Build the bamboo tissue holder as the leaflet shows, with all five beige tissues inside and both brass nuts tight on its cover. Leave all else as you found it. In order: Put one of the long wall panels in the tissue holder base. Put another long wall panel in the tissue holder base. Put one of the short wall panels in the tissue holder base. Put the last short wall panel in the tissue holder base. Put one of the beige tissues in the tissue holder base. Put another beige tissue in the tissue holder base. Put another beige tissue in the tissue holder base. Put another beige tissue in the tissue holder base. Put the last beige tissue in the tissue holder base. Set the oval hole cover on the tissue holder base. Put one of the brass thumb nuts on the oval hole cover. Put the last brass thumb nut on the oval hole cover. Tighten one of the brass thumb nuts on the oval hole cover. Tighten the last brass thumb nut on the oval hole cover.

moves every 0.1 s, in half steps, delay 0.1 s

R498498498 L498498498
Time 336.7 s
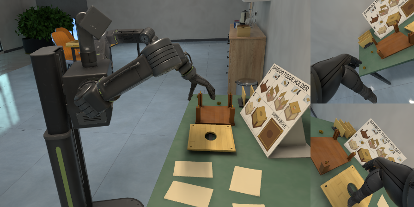C522 R543603517500600500600500510081t513490603i518589604m503590605r489590602l476588586e501541443 L512589612500600500401500490081t513510603i518411604m503411605r489410602l476412586e420550641

R497498485500498500500
R494496464500494500500
R490494431500488500500
R486490398500482500500
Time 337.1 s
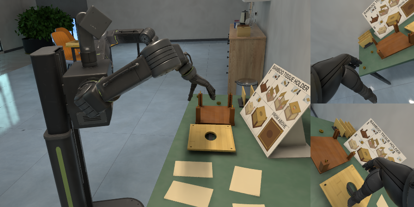C522 R543602515500600500599500511081t513490603i518589604m503590605r489590602l476588586e500541441 L512589612500600500401500490081t513510603i518411604m503411605r489410602l476412586e420550641

R482488373500478500500e436528371
R480488360500476500500e420538364 L496498497
R478488358500476500500e410548368
R478488358500476500500e404560377
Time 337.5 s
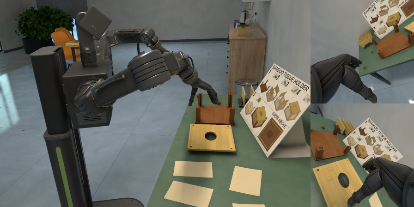C522 R541601496500600500597500523081t513490603i518589604m503590605r489590602l476588586e492545423 L512589612500600500400500490081t513510603i518411604m503411605r489410602l476412586e420550641

R478488358500476500500
R481488356500476500500
R481488356500476502500
R481488356498476502500
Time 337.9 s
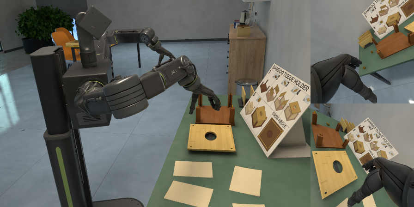C522 R538599474501600501594499535081t513490603i518589604m503590605r489590602l476588586e476555404 L512589612500600500400500490081t513510603i518411604m503411605r489410602l476412586e420551641

R481488369498478500500
R483490391500480500500
R487492423500486500500
hold
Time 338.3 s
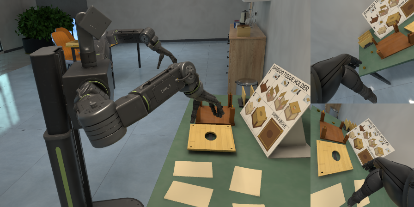C522 R536597454501600501589499546081t513490603i518589604m503590605r489590602l476588586e462568394 L512589612500600500401500490081t513510603i518411604m503411605r489410602l476412586e420550641

hold
hold
R498500498
hold
hold
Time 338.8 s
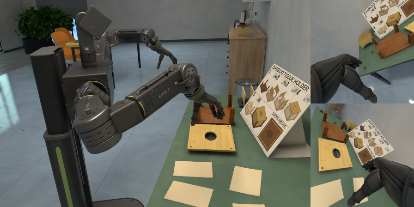C522 R535597451500600501588499548081t513490603i518589604m503590605r489590602l476588586e459571392 L512589612500600500401500490081t513510603i518411604m503411605r489410602l476412586e420550641

B502503498
B507509493
B514518485
B521527478
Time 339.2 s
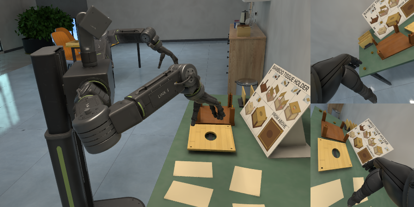C522 R536597451501600501588499547081t513490603i518589604m503590605r489590602l476588586e459571394 L514589612500600500400500491081t513510603i518411604m503411605r489410602l476412586e422550643

B527536472
B532542466
B536547462
B539550459
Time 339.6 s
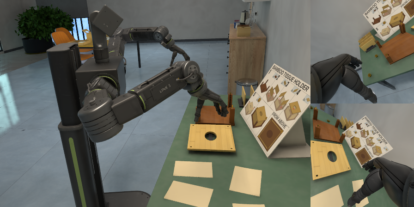C522 R540597458501600500592499539081t513490603i518589604m503590605r489590602l476588586e459571406 L534589621500600500400500500081t513510603i518411604m503411605r489410602l476412586e442551657

B541552457
B542552457
B540551459
B537548461
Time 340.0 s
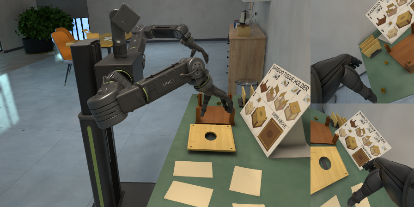C522 R548597466501600500596499527081t513490603i518589604m503590605r489590602l476588586e460571424 L562589629500600500401500513081t513510603i518411604m503411605r489410602l476412586e475550676

B534543465
B529536470
B522529476
B516521483
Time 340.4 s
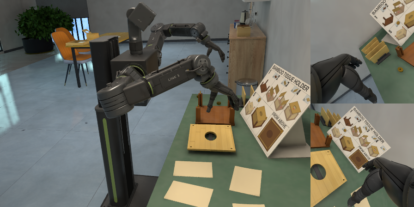C522 R555597472500600500599500517081t513490603i518589604m503590605r489590602l476588586e463571440 L585590632500600500403500523081t513510603i518411604m503411605r489410602l476412586e504550688

B509512491
hold
hold
hold
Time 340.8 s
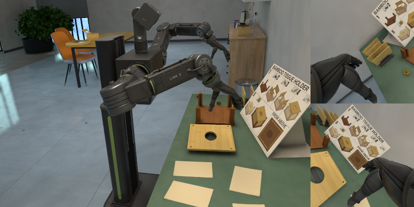C522 R556597473501600500599499515081t513490603i518589604m503590605r489590602l476588586e464571444 L590589633500600500403500525081t513510603i518411604m503411605r489410602l476412586e514550692

hold
hold
R500498502
hold
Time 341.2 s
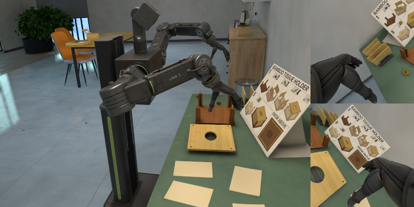C522 R556597473500600500599499515081t513490603i518589604m503590605r489590602l476588586e464571444 L590589632500600500403500525081t513510603i518411604m503411605r489410602l476412586e514550692

hold
hold
hold
L514508488500502500500t500498501i500502501m500502500r500502500l500501501
L531520475500504500500t500493501i500507501m500508500r500508500l500506503
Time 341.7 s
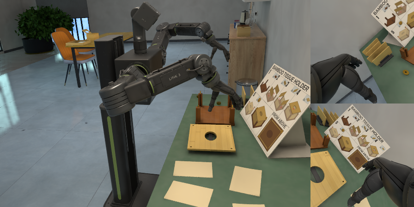C522 R556597473501600500599499515081t513490603i518589604m503590605r489590602l476588586e464571444 L590589632500600500403500525081t513510603i518411604m503411605r489410602l476412586e514550692

L555536455500506500500t500489501i500512501m500512500r500512500l500509504
L576548438500510500500t500488500i500512500m500512500r500512500
L589558424500512498500t500488500i500511500m500512500r500512500l500506503
L596562417498512498500t500488500i500511500m500512500r500512500l501509502
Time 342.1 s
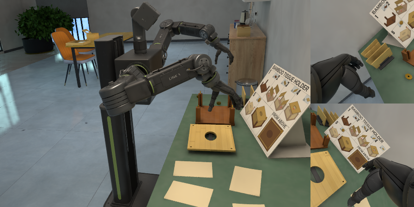C522 R556597473501600500599499515081t513490603i518589604m503590605r489590602l476588586e465571444 L597593627499600500404499527065t513500605i518423605m503422605r490421602l476420590e521545687

L597564414498514498500t500486500i500512500m500512500r500512500l501513502
L597566414498514498500t500487500i500511500m500512500r500512500l500514501
L597566414498514498500t500489500i500511500m500512500r500511500l500511500
L596566415496514497500t500495500i500506500m500505500r500505500l500509500
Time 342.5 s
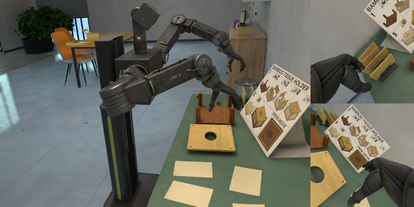C522 R556597473501600500599499515081t513490603i518589604m503590605r489590602l476588586e464571444 L612603615499600501406499534035t513484605i518437606m503436605r490436602l477434592e538539673

L594568419496512497500t500497500i500505500m500504500r500504500l500504500
L586570426496510497500t500498499i500503499l500502500
L562566446498508498500t501486496i500509497m500505498
L536556470t500497499i500502499m500501499
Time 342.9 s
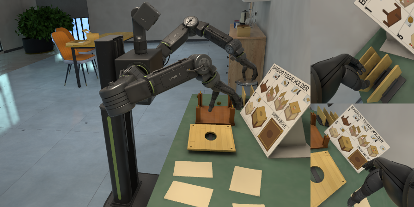C522 R556597473501600500599499515081t513490603i518589604m503590605r489590602l476588586e464571444 L627614602499600501408499540022t513478604i518444605m503443605r490443602l477441592e554542658

L514536488t501489497i500505499m500503499e523526484
Lt499506502i500495502m500498501
L500506500
Lm500498501
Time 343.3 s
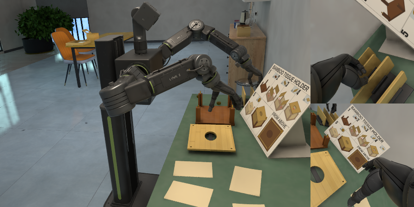C522 R556597473501600500599499515081t513490603i518589604m503590605r489590602l476588586e464571444 L632621598499600500409499542010t513470602i518449604m503446604r490444602l477442592e559547654

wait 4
L497498504
hold
hold
hold
L498498502
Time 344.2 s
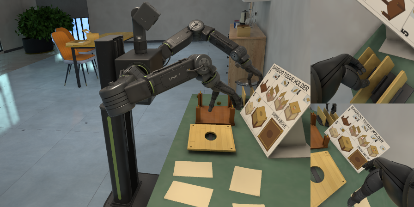C522 R556597473501600500599499515081t513490603i518589604m503590605r489590602l476588586e464571444 L632621598500600500409500542020t512477604i518444606m503444605r490444602l477442592e559547654

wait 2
L497510504
L495522503498498500500
L495544505
L497558504
L498560502
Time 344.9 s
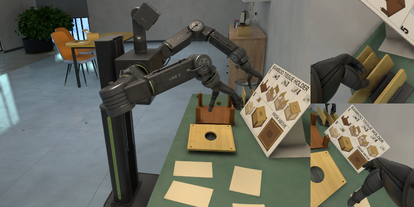C522 R556597473501600500599499515081t513490603i518589604m503590605r489590602l476588586e464571444 L632624599500600500409500542020t512477604i518444606m503444605r490444602l477442592e559548654

L498552502
L498532502
L498516502
L498506502500500498500
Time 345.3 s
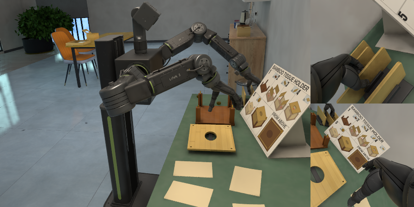C522 R556597473501600500599499515081t513490603i518589604m503590605r489590602l476588586e464571444 L632632599500600499409500541020t512477604i518444606m503444605r490444602l477442592e562551652

Lt500497500i500504500m500503500r500503500l500503500
Lt500495500i500506500m500505500r500505500l500505500
Li500506500m500505500r500505500l500506500
Lt500495500i500506500m500505500r500505500l500506500
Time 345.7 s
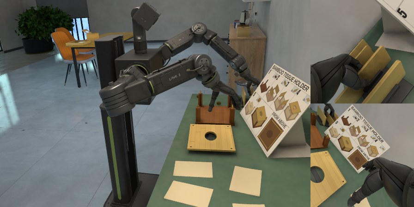C522 R556597473501600500599499515081t513490603i518589604m503590605r489590602l476588586e464571444 L632633599500600500409500541015t512475604i518447606m503446605r490446602l477444592e562551652

Lt500496500i500506500m500505500r500505500l500506500
Lt500496500i500506500m500505500r500505500l500506500
Lt500499500m500506500r500505500l500506500
Lt500501500i500501499m500506500r500506500
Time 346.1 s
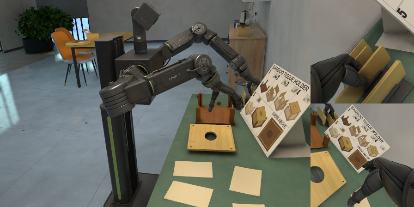C522 R556597473501600500599499515081t513490603i518589604m503590605r489590602l476588586e464571444 L632633599500600500409501541005t512471605i518453607m503453606r489453602l477453592e562551652

Lt501495498i500505498m500500499r500507500l500505500
Lt501489497i499507498m500500499
Lt501485495i499508497m500500498
Lr501503499
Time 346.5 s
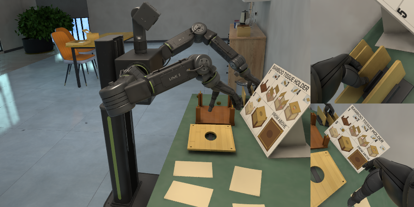C522 R556597473501600500599499515081t513490603i518589604m503590605r489590602l476588586e464571444 L632633599500600500409501541003t513470604i518454606m503456605r489459603l476458592e562551651

Li499509497m500502499l501502499
hold
Li500510497r500503498
hold
